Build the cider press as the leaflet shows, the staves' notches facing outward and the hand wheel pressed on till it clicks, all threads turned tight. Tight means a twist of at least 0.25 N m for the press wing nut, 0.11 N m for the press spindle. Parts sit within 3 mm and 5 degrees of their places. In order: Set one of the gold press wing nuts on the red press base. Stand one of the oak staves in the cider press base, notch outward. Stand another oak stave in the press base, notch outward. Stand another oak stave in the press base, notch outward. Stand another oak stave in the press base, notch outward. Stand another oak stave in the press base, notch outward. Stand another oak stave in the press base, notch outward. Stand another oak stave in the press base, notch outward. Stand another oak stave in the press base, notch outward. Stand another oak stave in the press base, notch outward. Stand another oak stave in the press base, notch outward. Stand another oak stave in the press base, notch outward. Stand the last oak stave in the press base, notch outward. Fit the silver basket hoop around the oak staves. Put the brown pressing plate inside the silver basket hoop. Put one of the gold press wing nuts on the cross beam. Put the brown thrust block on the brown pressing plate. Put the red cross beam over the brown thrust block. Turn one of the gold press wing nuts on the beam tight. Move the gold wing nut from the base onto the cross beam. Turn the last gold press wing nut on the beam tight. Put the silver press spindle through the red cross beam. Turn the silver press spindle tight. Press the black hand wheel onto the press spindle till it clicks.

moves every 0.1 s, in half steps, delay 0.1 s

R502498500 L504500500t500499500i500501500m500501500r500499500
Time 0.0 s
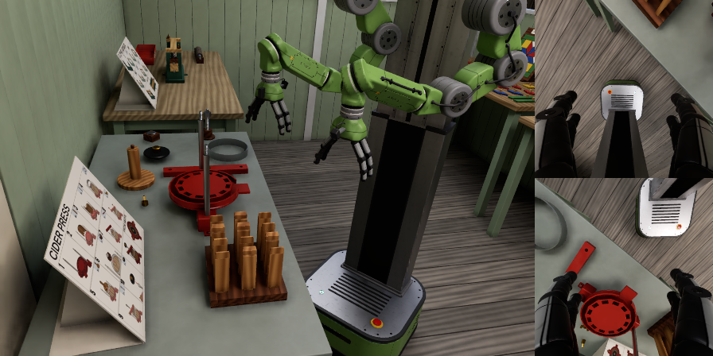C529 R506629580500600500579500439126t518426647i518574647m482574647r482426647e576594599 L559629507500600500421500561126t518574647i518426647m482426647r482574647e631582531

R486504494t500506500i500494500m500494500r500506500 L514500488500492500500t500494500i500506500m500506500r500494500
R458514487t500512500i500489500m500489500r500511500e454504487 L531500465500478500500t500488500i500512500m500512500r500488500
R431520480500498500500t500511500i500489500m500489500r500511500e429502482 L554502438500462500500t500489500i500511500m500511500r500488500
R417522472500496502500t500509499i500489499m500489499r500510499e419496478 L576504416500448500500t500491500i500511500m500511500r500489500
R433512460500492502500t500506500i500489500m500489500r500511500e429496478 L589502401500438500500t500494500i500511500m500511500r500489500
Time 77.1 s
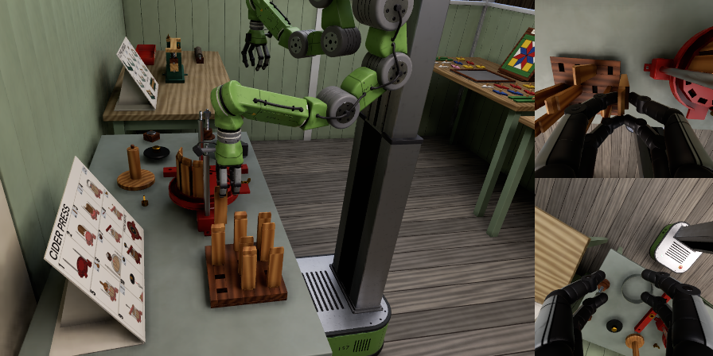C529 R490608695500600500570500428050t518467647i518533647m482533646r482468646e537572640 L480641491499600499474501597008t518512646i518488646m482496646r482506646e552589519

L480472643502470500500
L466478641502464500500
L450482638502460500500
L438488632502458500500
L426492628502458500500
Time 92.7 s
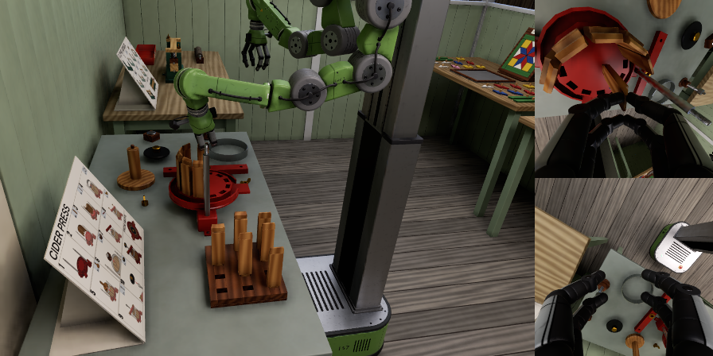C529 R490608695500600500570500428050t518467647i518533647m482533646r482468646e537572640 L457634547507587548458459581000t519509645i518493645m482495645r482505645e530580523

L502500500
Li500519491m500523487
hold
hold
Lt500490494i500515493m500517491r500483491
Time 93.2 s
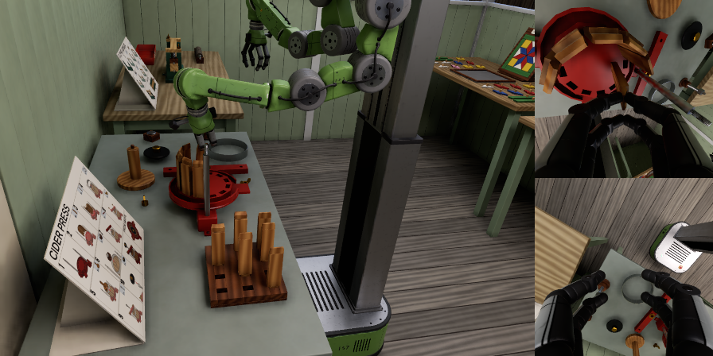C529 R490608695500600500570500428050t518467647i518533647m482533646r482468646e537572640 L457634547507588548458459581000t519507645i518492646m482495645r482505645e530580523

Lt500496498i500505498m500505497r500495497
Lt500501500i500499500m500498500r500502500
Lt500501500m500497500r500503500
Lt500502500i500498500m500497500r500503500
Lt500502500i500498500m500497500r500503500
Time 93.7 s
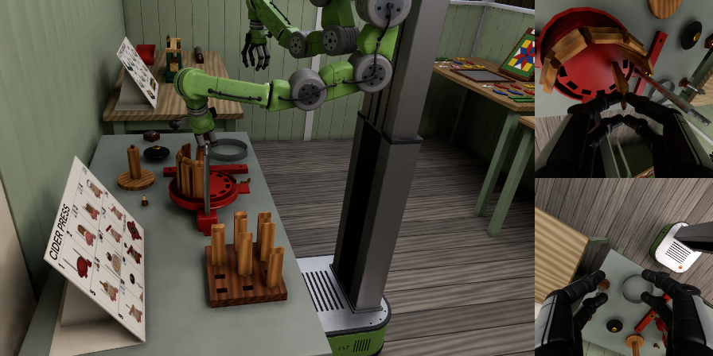C529 R490608695500600500570500428050t518467647i518533647m482533646r482468646e537572640 L457634547507588548458459581003t519509645i518490646m482492646r482508645e530580523

Lt500506500i500494500m500492500r500508500
Lt500507501i500493500m500491501r500509501
Lm500492501
hold
Lt500501501
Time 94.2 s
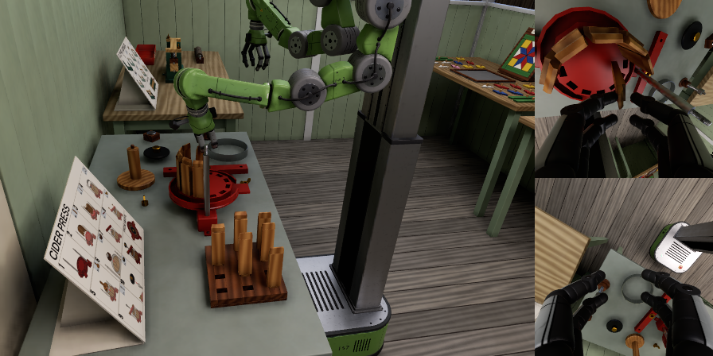C529 R490608695500600500570500428050t518467647i518533647m482533646r482468646e537572640 L457634547507588548458459581018t519517646i518483646m482483646r482517646e530580523

L502500500492502496500t500501501
L502504504484504490500t500503501i500498500m500498500r500502500
L500502506476504489500
L498500508474504489500
L498498508470506487500
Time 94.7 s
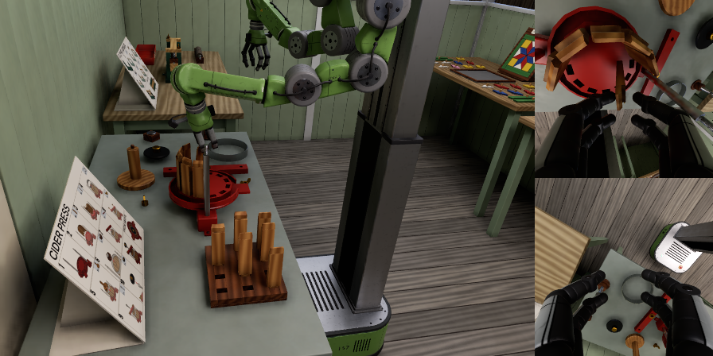C529 R490608695500600500570500428050t518467647i518533647m482533646r482468646e537572640 L457635547513592537458472586023t519520647i518481646m482480647r482519646e527578525

L498498508468506485500
L498496508470506487500
L498498506474504489500
L500502502484502494500
L502504500494502498500
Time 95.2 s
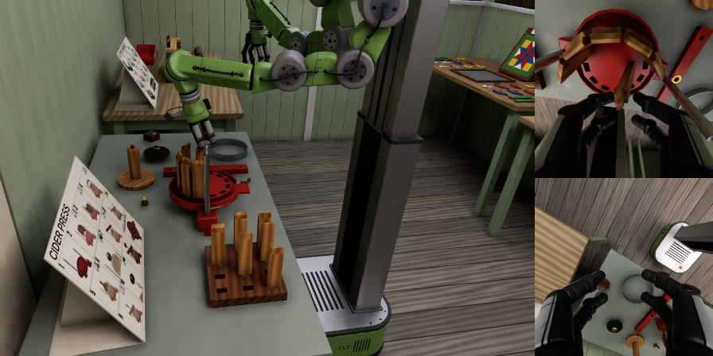C529 R490608695500600500570500428050t518467647i518533647m482533646r482468646e537572640 L456635549525596512460499592024t519520647i518480646m482480647r482520646e518570532

L504504498
L504500498500500500500
hold
hold
hold
L500504498506498504500
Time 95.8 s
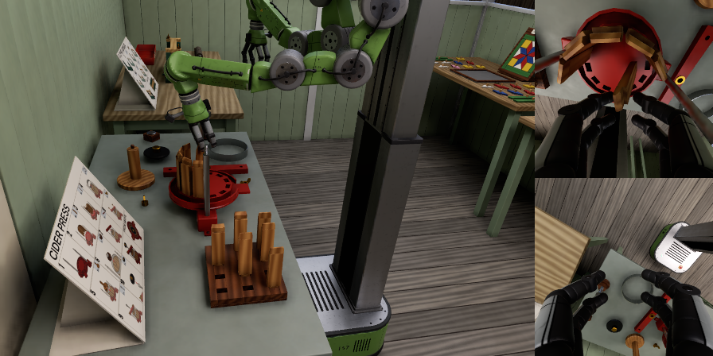C529 R490608695500600500570500428050t518467647i518533647m482533646r482468646e537572640 L457636549526596511461500592024t519520647i518480646m482480647r482520646e517570533

L500508496512496506500
L500510494516496508500
L500510496518496509500
L498512496520494509500
L500512496518494507500t500497500i500502500m500503500r500498500
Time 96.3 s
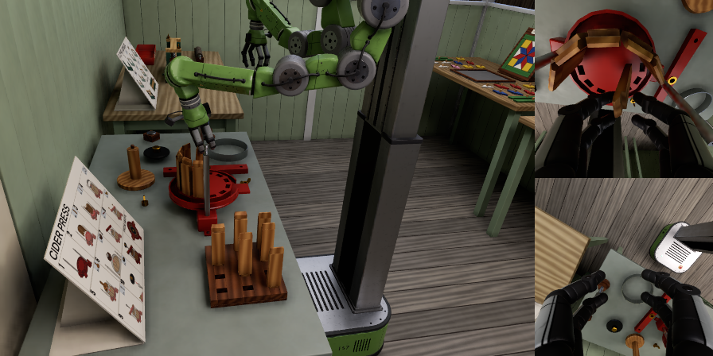C529 R490608695500600500570500428050t518467647i518533647m482533646r482468646e537572640 L456638549520595523458487590024t519520647i518480646m482480647r482520646e521575529

L500506498512496506500t500494500i500504500m500505500r500496500
Li500504500m500505500
Lt500494500i500504500m500505500r500496500
Lt500495500i500504500m500505500r500496500
Lt500495500i500504500m500505500r500496500
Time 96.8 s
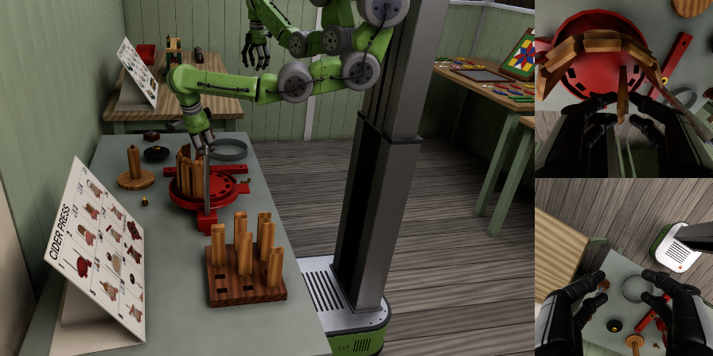C529 R490608695500600500570500428050t518467647i518533647m482533646r482468646e537572640 L455639549516594530457479588014t519514647i518484646m482485647r482516646e522577528

Lt500500499i500499500m500505500r500496500
Lm500505500r500496500
Lt500500499m500505500r500496500
Li500501500m500505500r500496500
Lt500501500i500501500r500496500
